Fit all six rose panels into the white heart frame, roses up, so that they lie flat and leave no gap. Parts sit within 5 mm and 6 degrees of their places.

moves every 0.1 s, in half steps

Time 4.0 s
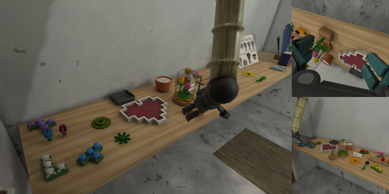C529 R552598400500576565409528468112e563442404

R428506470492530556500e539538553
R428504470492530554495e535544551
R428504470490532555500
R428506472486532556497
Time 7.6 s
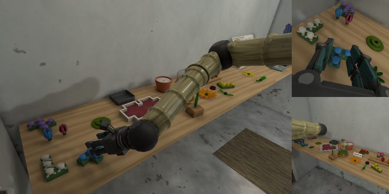C529 R456617366430558542552500586042e576545423

R488540503
R498534501
R500526500
R499518498
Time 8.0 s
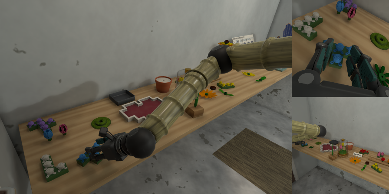C529 R455624366430557542551500586042e575549421

hold
hold
R500500500500498500472
R500500500
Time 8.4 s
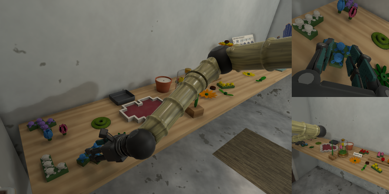C529 R455625366430558541551500586034e575550421

R500498500
hold
hold
hold
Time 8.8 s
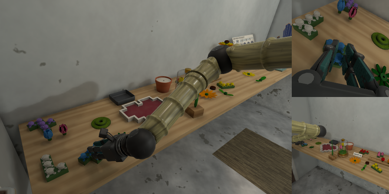C529 R455624366429558541551500586019e575549421

R500500500500500500492
R500500500500500500504
hold
hold
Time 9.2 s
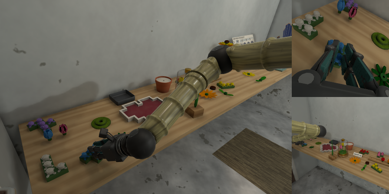C529 R455624366429558541551500586016e575549421

hold
hold
R500488500
R502474501e505494505
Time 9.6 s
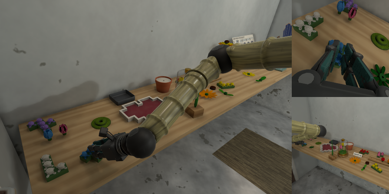C529 R455623366429557541551500586015e576549422

R513456517500504500500
R528448536501506502500
R545454560501506502500
R561466579502508499500
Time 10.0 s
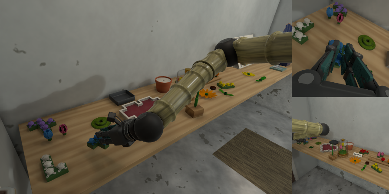C529 R462613376431557544554500584015e583544427

R567478587500510500500
R568484589500512500500
R566490590500512500500
R566494590502512499500
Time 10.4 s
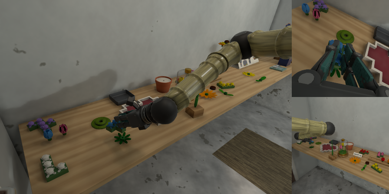C529 R477610396435557550561500579014e602538436

R568498589502512499500
R568500591500512500500
R568500591500512500500
R568500589500512500500
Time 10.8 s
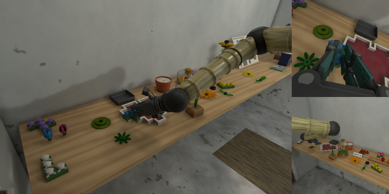C529 R492610416439557556568500574014e620533440

R568502589502512499500e587490507
R568504589502510499500e584488504
R570506589500512500500e582484503
R568506589500512500500
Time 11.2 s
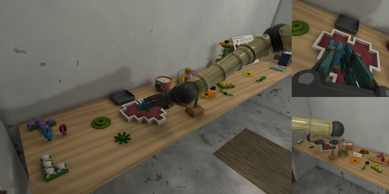C529 R507611435444557561574500568014e639530442

R565506586500512500500
R562506583500512500500
R555506572500510500500
R544504556502508499500
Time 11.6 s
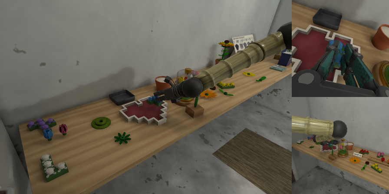C529 R520612452449557565579500562014e652526441

R529502538
R517502522500504500500
R506500509
R502500501
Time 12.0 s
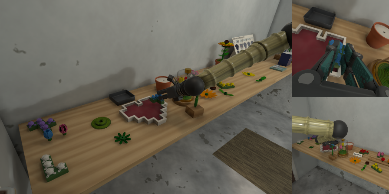C529 R523613457451557566580500560014e656525441

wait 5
R498498499
hold
hold
hold
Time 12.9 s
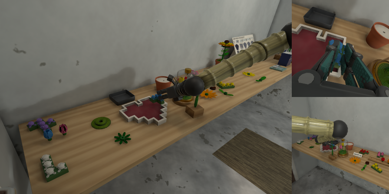C529 R523613457451557566580500560014e656525441

R496522495503500497500
R494540491507500494500
R494538493
R499522496
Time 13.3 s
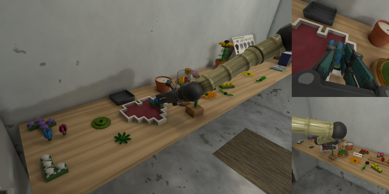C529 R522619456452556568580496560014e652529441

R501510498
R499506498
hold
hold
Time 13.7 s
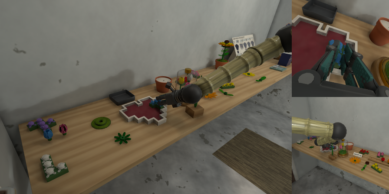C529 R523621456452556568580496560014e652530440

R500500500
hold
hold
hold
R499504498500502500500
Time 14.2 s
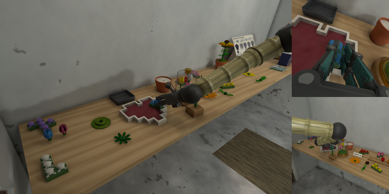C529 R523621456452556568580496560014e652530440

R501506498e501510498
R501506498
R502504499502500499522
hold
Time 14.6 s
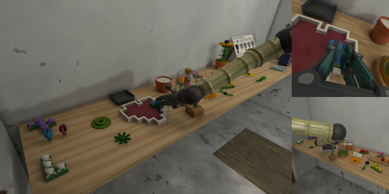C529 R523622455453556568580495559017e652531440

R499502498
hold
hold
hold
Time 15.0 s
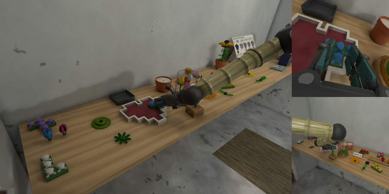C529 R523622455453556568580495559036e652531440

R500488500
R499472498
R491452490501492502500
R477438477504482505500
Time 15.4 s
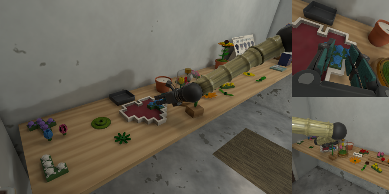C529 R522617454451555567579496561036e653528440

R458442462508468508500
R440452446511456511503
R431466436510450514500
R427476431508450514515
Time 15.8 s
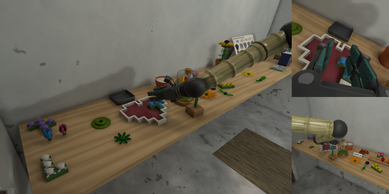C529 R510606444429547553558496581039e655525441

R425484429506450513500
R422488428505448511515
R422490426503448510500
R421494424500450508514
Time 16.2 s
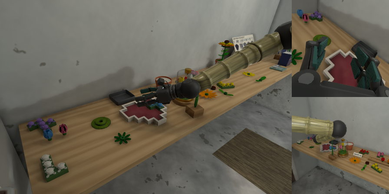C529 R494603429411539525525497597066e649527441

R421498424499454504500
R421502422499456502514
R421504422499456498500
R421506422499458496514
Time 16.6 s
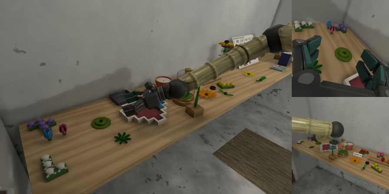C529 R477604412407537494493498600091e636530442

R419504423500462494500
R419508423502466491511
R418508421501468489500
R421512422503470487500
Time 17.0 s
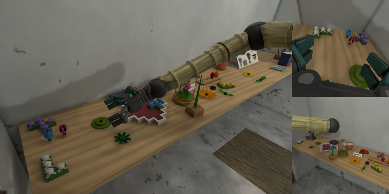C529 R460605395414542470466499594112e613528440

R421512424505474486500
R421512424505476488500
R421514424505478488500
R422514426507480488500
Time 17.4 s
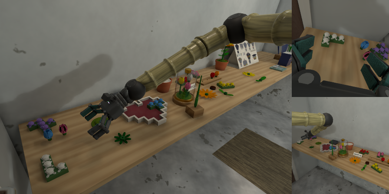C529 R442608379425550456449500586112e586520434

R424516427507484488500e382472449
R427516431506488490500e396486447
R438514440505492495500
R449510452503494497500
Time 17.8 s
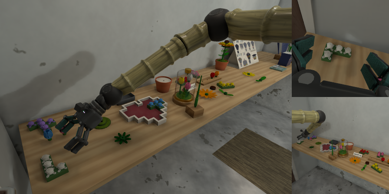C529 R426612364434557451440500580112e563517423

R468508467
R482506480
R492502494
hold
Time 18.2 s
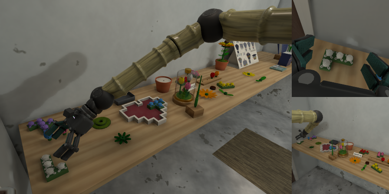C529 R422613359435557450439500580112e557518419

hold
hold
R490506494
R476514490
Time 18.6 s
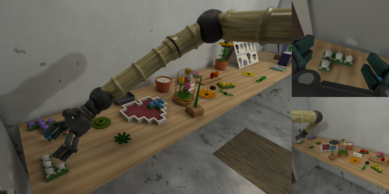C529 R420614359435557450439500580112e556518418

R469522484
R465526485500500500500
R469530486
R476530490
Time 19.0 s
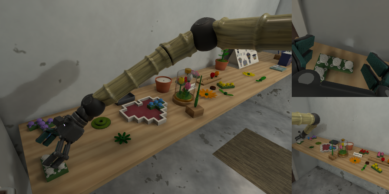C529 R413620356435557450439500579112e551524413

R488528493
R498526499
R501520502
R500514500
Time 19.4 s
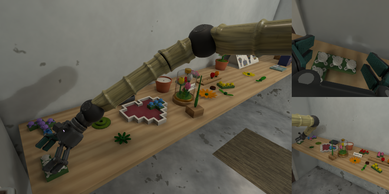C529 R412625355435557450439500579112e549530410

hold
R500500500500500500465
R504496501
R507494504
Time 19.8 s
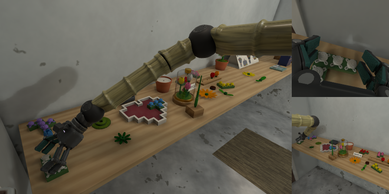C529 R413625356435557450439500579092e550530410

hold
hold
hold
hold
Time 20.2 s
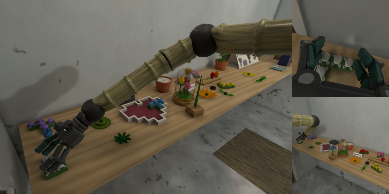C529 R413624356435557450439500579078e550529411

hold
hold
R500490500
R502476501500502500500
R511460516500514500500
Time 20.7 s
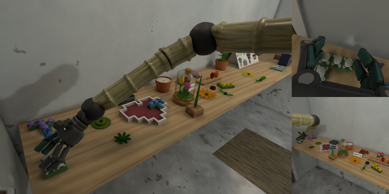C529 R413622356435557450440500580077e550527412

R525454531500528500500
R536460548500540500500
R545474560500550500500
R549484565500556500500e507410511
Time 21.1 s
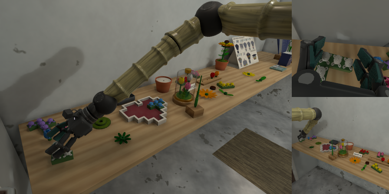C529 R420614366423557471465500594077e555510418

R549490565500558500500
R549492565500558500500
R551496567499558498500
R552496569499560498500e491460490
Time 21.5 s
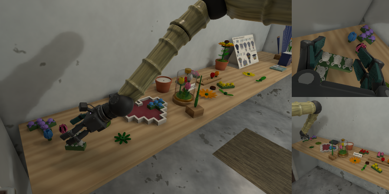C529 R431612380418557506508501600077e556496418

R550498567501560498500
R548498563501558498500
R548500563502558499500
R551502565500560500500
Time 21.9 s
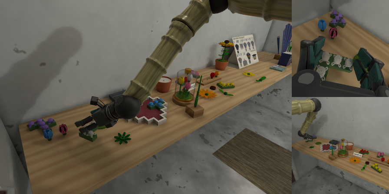C529 R442611395428557540549500587077e555493418

R550502563500560500500e493510496
R550502561502558499500e487510491
R548502562501560498500
R548502563499560498500
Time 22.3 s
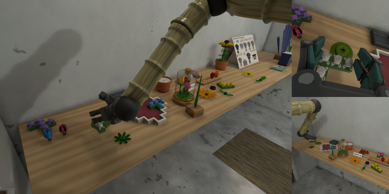C529 R454611409452557567581500558077e555495417

R548502563500560500500
R550504561500560500500
R549504559500560500500
R549504559500560500500
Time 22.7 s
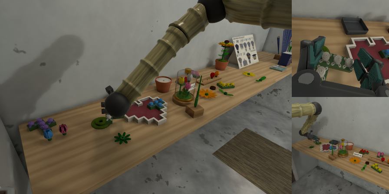C529 R465612423486557581598501517077e555501418

R547504560500558500500
R547506560502558499500
R547504560502560499500
R549506557500560500500
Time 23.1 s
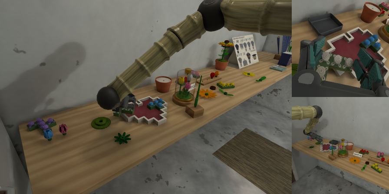C529 R476613436522557579596500473077e556508419

R546506556500558500500
R546508554500558500500
R543506552500556500500
R537504544500546500500
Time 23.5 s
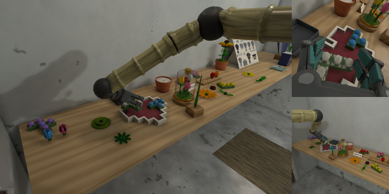C529 R486614448553557563576500435077e557517419

R530504533500536500500
R520502521500526500500e492512494
R512500513502516499500e490498492
R504498505
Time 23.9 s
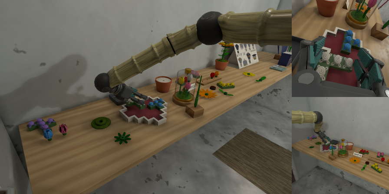C529 R491614454565557550561500421077e557519418

R500500500
hold
hold
hold
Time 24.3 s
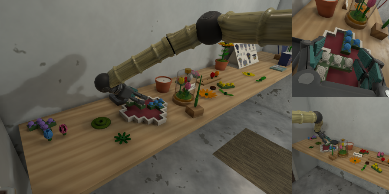C529 R491614454565557550561501421077e556519418

R494504502
R490510503
R490514503499502498500
R494516502
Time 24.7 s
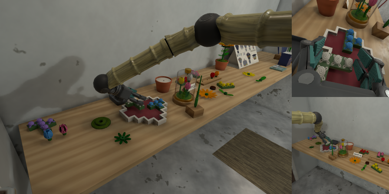C529 R490616455566556550560500420077e554522416

R498514501
R500514500
R500514500
R499514498
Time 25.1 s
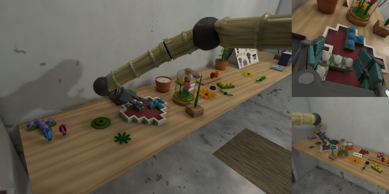C529 R490620455566556549560500420077e553524415

R499512498
R500508500500500500529
hold
R500500500
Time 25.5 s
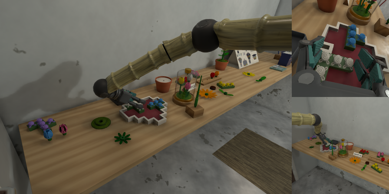C529 R489621455566556549560500420088e553526414

hold
hold
hold
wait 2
R500488500
